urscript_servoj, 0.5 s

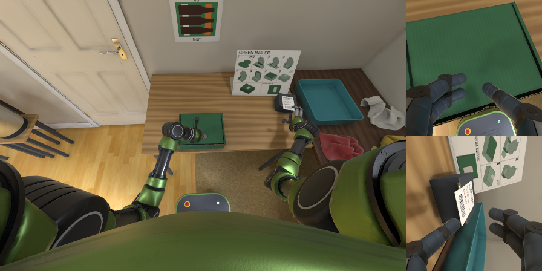R joints 42 15 73 19 -56 -32, 627 -572 118, 93 -26 -24, 23 -7 97, 40, tips 0 -29 145, 12 28 147, -12 28 147. L joints -19 -6 114 40 -82 81, 481 24 137, 47 -18 -86, -35 -94 0, 22, tips 0 20 145, 12 -19 146, -12 -19 146. Torso joints 696. Base. Camera 96 24 883, 45 -3 -89, -4 -100 2
servoj([0.7273, 0.2558, 1.2654, 0.3324, -0.9721, -0.5581]) # right
rq_move(174) # right
set_thumb([0.000, -0.029, 0.145]) # right
set_index([0.012, 0.028, 0.147]) # right
set_middle([-0.012, 0.028, 0.147]) # right
servoj([-0.3310, -0.1039, 1.9865, 0.7061, -1.4259, 1.4110]) # left
rq_move(211) # left
set_thumb([0.000, 0.020, 0.145]) # left
set_index([0.012, -0.019, 0.146]) # left
set_middle([-0.012, -0.019, 0.146]) # left
set_torso([0.696])
set_base([0.000, 0.000, 0.0000])

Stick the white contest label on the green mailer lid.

servoj([0.7469, 0.3422, 0.9677, 0.5839, -0.7276, -0.8580]) # right
rq_move(194) # right
set_thumb([0.000, -0.024, 0.145]) # right
set_index([0.012, 0.023, 0.147]) # right
set_middle([-0.012, 0.023, 0.147]) # right
servoj([-0.3322, -0.1035, 1.9820, 0.7053, -1.4225, 1.4094]) # left
rq_move(210) # left
set_index([0.012, -0.020, 0.146]) # left
set_middle([-0.012, -0.020, 0.146]) # left
set_base([0.000, 0.000, 0.0002])
